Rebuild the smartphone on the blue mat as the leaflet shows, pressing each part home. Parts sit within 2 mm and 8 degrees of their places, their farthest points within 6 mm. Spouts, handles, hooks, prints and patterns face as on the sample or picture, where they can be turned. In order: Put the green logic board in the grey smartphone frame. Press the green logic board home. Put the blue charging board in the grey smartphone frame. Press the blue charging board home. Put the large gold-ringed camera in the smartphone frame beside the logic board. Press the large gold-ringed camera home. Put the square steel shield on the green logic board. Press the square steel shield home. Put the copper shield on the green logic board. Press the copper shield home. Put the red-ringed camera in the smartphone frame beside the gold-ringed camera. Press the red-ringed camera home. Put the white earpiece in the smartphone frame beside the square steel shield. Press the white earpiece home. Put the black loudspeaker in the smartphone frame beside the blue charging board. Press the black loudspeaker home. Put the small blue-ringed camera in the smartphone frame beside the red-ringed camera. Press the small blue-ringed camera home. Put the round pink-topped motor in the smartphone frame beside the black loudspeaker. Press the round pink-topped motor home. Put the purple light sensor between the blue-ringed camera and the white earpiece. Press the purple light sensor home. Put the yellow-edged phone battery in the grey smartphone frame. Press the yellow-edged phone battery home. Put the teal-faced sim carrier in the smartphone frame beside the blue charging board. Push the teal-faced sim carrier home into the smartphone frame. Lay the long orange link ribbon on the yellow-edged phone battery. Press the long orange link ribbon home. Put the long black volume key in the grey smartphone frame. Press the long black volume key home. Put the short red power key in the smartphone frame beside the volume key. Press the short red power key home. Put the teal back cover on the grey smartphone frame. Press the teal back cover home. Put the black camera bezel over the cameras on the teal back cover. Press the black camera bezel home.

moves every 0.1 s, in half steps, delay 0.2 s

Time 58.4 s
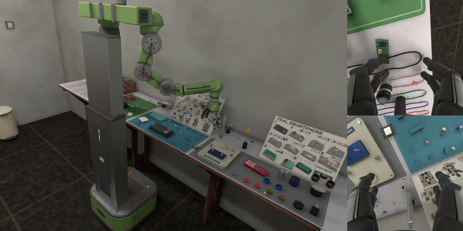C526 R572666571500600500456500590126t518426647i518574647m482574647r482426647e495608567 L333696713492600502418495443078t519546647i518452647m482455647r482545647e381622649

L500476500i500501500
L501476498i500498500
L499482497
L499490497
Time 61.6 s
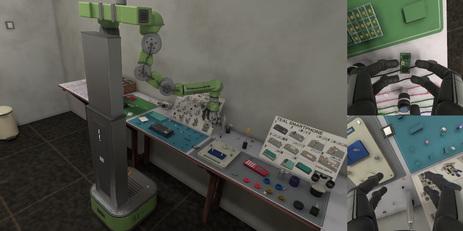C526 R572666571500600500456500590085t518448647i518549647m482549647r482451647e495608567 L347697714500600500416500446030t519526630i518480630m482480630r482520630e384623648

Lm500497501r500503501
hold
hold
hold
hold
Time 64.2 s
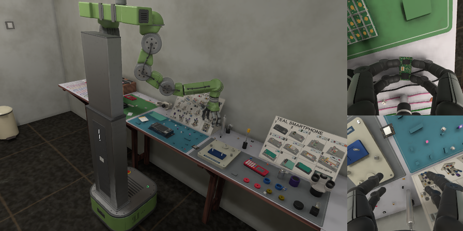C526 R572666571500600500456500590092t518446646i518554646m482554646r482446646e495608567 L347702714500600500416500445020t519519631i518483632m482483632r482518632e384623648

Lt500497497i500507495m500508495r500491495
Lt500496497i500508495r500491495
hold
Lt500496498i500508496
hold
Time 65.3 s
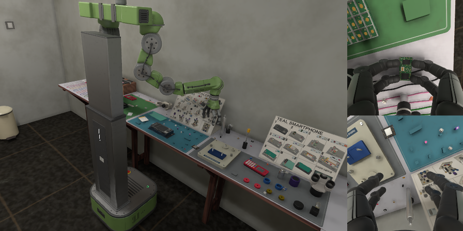C526 R572661572501600500456500590092t518446646i518554646m482554646r482446646e495607567 L347701714500600500416500446020t519519630i518483631m482482631r482518631e384623648

R500464500 L504462502500514500500
R501482498 L514450508500526500500
R501492498 L526442516500540500500
L542438527500554500500
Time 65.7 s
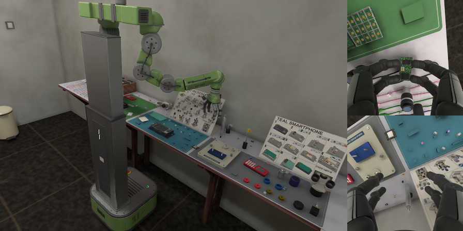C526 R572652572501600500456501590092t518446646i518554646m482554646r482446646e496603567 L348695714500600500412500452020t519519630i518483631m482482631r482518631e385623647

L554440535500564500500
L567450540498570499500
L574462544498570499500
L576480545499562497500
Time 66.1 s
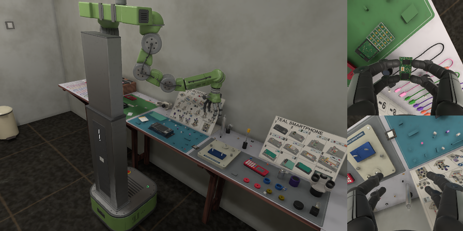C526 R572651572501600500456500590092t518446646i518554646m482554646r482446646e497602567 L357683720499600501401499489020t519519630i518483631m482482631r482518631e387621648

L571494542501552498500
L559504534501534498500
L543504525501516498500
L523504512501506498500
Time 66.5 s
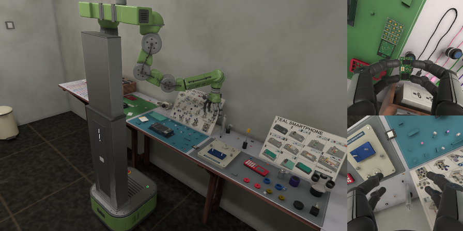C526 R573651572500600500456500590092t518446646i518554646m482554646r482446646e497602567 L372679729500600500405500531020t519519630i518483631m482482631r482518631e389619654

L507500504
hold
hold
hold
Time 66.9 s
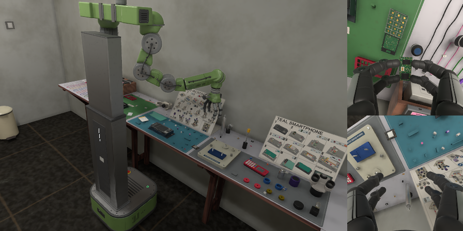C526 R572651572500600500456500590092t518446646i518554646m482554646r482446646e497602567 L376680732500600500406500535020t519519630i518483631m482482631r482518631e390618656

hold
B499497500
B498492500
B496485500
R501502494502500501500 B494479500
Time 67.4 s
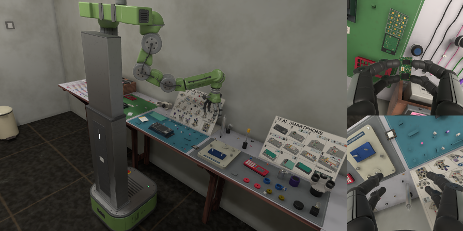C526 R573651572500600500456500590092t518446646i518554646m482554646r482446646e497602567 L377680732500600500406500535020t519519630i518483631m482482631r482518631e390618656

B492473500
B491468500
Lt500497499m500509495r500490494 B490463500
B488457500
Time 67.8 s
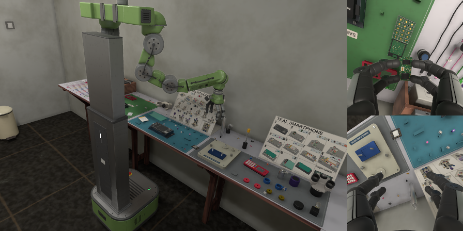C526 R577651566500600500456500590092t518446646i518554646m482554646r482446646e501602560 L381680725501600500406501535020t519519630i518483631m482482631r482518631e395618649

B486452499
B485448499
B485444499
B484440500
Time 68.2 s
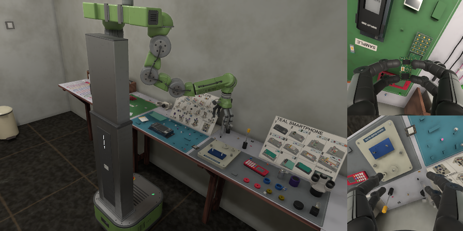C526 R587651551500600500456500590092t518446646i518554646m482554646r482446646e511602545 L391681711501600500406501535020t519519630i518483631m482483631r482519631e405618634

R502500496 B482437500
B481434500
B481432499
B481430499
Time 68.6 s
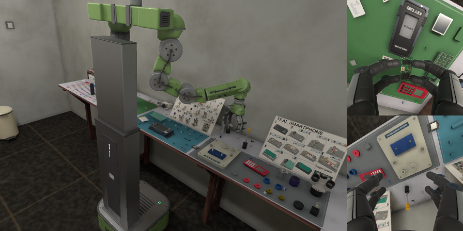C526 R601651530500600500456500590092t518446646i518554646m482554646r482446646e525602524 L405680690500600500406500535020t519519630i518483631m482483630r482519631e419618614

B480429500
B480429500
B480429500
B480429499
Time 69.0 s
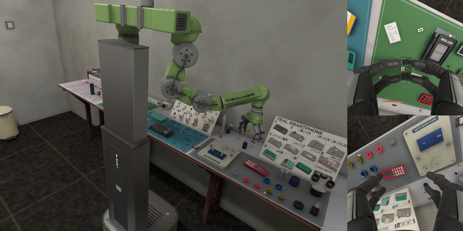C526 R618651505500600500456500590092t518446646i518554646m482554646r482446646e542602500 L422680665500600500406500535020t519519630i518483631m482483630r482519631e436618589

B480430499
B480431499
B481433500
B482436500
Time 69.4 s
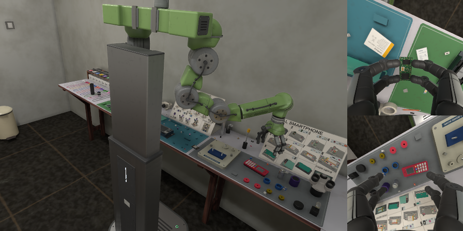C526 R635651479500600500457500590092t518446646i518554646m482554646r482446646e559602474 L440680640500600500406500535020t519519630i518483631m482483630r482519631e453618564

B483439500
B484442499
B485446500
B487451500
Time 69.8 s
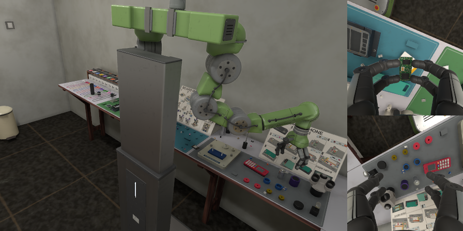C526 R650652456500600500457500590092t518446646i518554646m482554646r482446646e574602451 L455680617500600500406500535020t519519630i518483631m482483630r482519631e468618541

B488456500
B489460499
B490466499
B492472500
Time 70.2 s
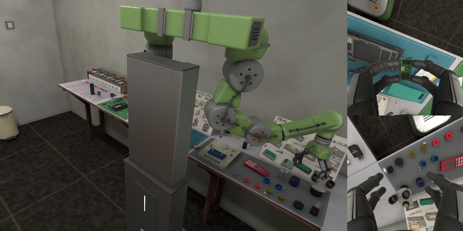C526 R663652438500600500457500590092t518446646i518554646m482554646r482446646e587602434 L468680599500600500407500536020t519519630i518483631m482483630r482519631e480618524

B494478500
B495483500
B497489500
hold
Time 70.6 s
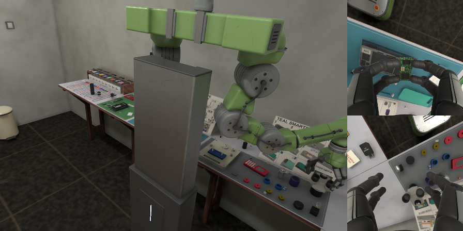C526 R670652427500600500457500590092t518446646i518554646m482554646r482446646e593602423 L475680588500600500407500536020t519519630i518483631m482483630r482519631e488618513

hold
hold
hold
hold
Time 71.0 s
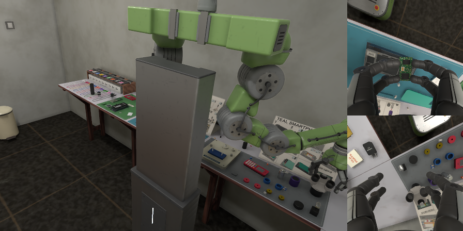C526 R671652425500600500457500590092t518446646i518554646m482554646r482446646e595602420 L476680586500600500407500536020t519519630i518483631m482483630r482519631e489618511

hold
hold
hold
hold
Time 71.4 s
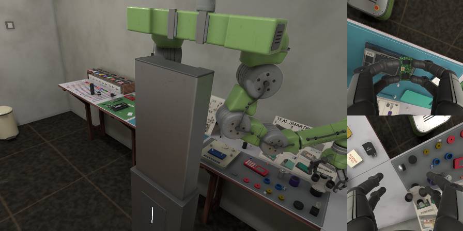C526 R671651426500600500457500590092t518446646i518554646m482554646r482446646e595602421 L476680587500600500407500536020t519519630i518483631m482483630r482519631e489618511

hold
Rt500507500i500496500m500496500r500504500 L504508509
Rt500513497i500491500m500491500r500509500 L511516517500504500500m500508496r500489494
Rt500515493i500487496m500487496r500513496 L517522523500516500500
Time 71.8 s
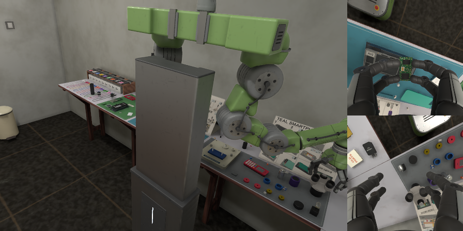C526 R671651425500600500457500590092t518446646i518554646m482554646r482446646e595602421 L476680587500600500407500536020t519519630i518483631m482483630r482519631e489618511

Rt500508495i500487492m500487492r500513492 L518524525500530500500
Rt500504495 L519528524500538500500
Rt500505493i500495493m500495493r500505493 L516530522502538501500
Rt500505496i500499500m500499500r500501500 L510530515503528499500
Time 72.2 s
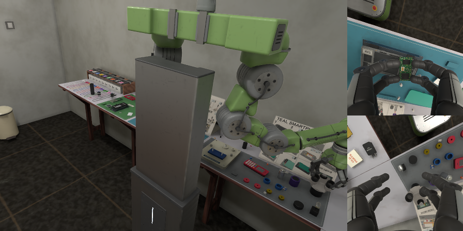C526 R671651425500600500457500590065t518460641i518541643m482541643r482459643e595602421 L479684591500600500411500545020t519519630i518483631m482483631r482519631e490618515

Rt500503501i500495500m500495500r500505500 L505528507501516498500
Rt500497503i500498497m500498497r500502497 L504522502501508498500
Rt500500498 L502514501
Rt500501500i500498499m500498499r500502499 L499508497502500501500
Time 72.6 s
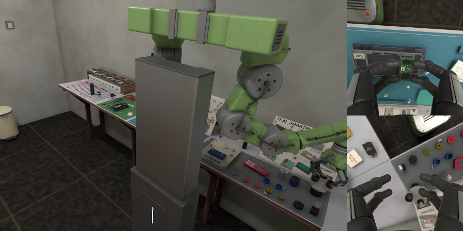C526 R671651426500600500457500590055t518465637i518537639m482537639r482463639e595602420 L482691595500600500422501563020t519519630i518483631m482483631r482519631e490617519

Rt500501498i500501499m500501499r500499499
Rt500501500i500499499m500499499r500501499 L499502497
Rt500503499i500495498m500495498r500505498
Rt500500499i500501500m500501500r500499500
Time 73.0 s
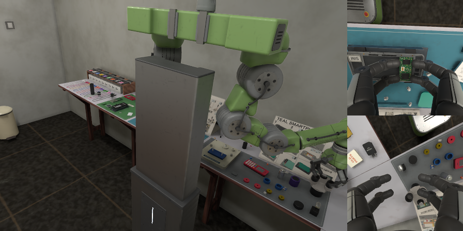C526 R671651425500600500457500590053t518465637i518534636m482534636r482466636e595602420 L482693595500600500423500563020t519519630i518483631m482483631r482519631e490617519

Rt500500498i500502500m500502500r500498500
hold
hold
hold
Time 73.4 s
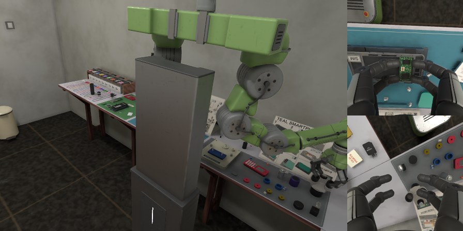C526 R671651425500600500457500590051t518466636i518533635m482533635r482467635e595602420 L482694595500600500423500563020t519519630i518483631m482483631r482519631e490617519

hold
R499496497 L499496497
hold
hold
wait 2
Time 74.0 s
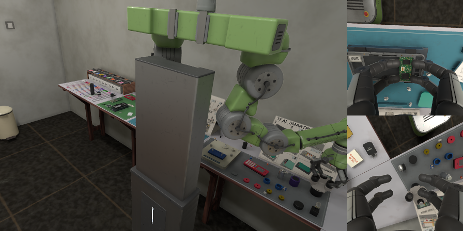C526 R671651425500600500457500590053t518466634i518535635m482535635r482465635e595602420 L482693595500600500423500563020t519519630i518483631m482483631r482519631e490617519

L500498500
hold
hold
L499498497
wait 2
L499500502500502500500
L499500506
L499502506
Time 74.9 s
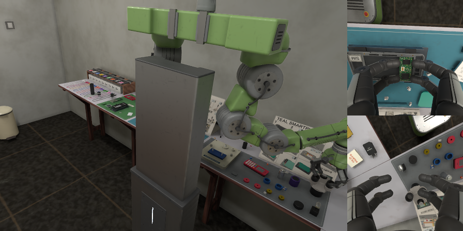C526 R671651425500600500457500590053t518466634i518535635m482535635r482465635e595602420 L482693595500600500423500563020t519519630i518483631m482483631r482519631e490617519

L499502502
L499506497502500501500
L499508497
L501506498
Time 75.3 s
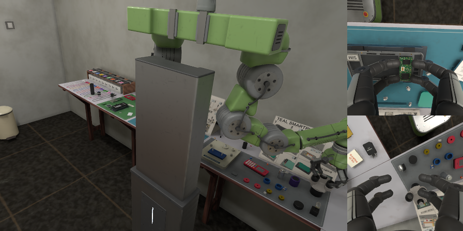C526 R671651425500600500457500590053t518466634i518535635m482535635r482465635e595602420 L482694596500600500423500564020t519519630i518483631m482483631r482519631e490617520

L500502500
L499500497
hold
hold
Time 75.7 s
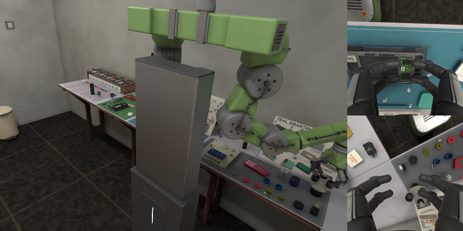C526 R671651425500600500457500590053t518466634i518535635m482535635r482465635e595602420 L482695596500600501423499564020t519519630i518483631m482483630r482519631e490617520

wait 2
Lt500498499i500504498m500504498r500494497
L498502499t500499500i500501500m500501500r500499500
Lt500501500i500499500m500499500r500501500
L499500497t500502500i500498500m500498500r500502500
L501494498
L500488500t500501500
Li500498500m500499500
hold
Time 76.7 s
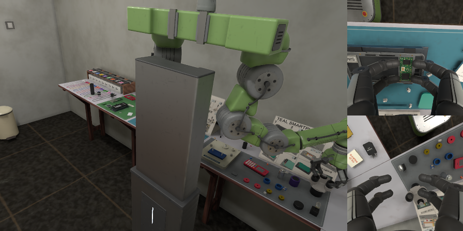C526 R671651425500600500457500590053t518466634i518535635m482535635r482465635e595602420 L482695596500600501423499564023t519521630i518482630m482481631r482520631e490617520

Lt500499500
L499498497
Lt500496500i500503500m500503500r500497500
L498498499498500499500t500495500i500505500m500505500r500495500
L497500501r500495500
